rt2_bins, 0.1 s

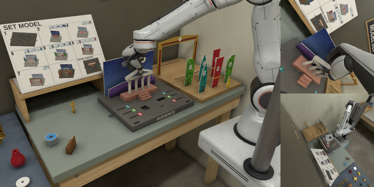R 601 220 963, 19 -42 -89, 98 12 15, 19, tips 21 47 177, 34 86 178, 9 88 178, -14 60 80, -31 59 72. Base. Camera -344 761 1436, 76 -44 -48, -50 -86 1

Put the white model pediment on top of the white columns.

0 128 128 127 128 128 128 247 128 128 128 128 128 128 128 128 128 128 128 128 128 128 128 128 128 128
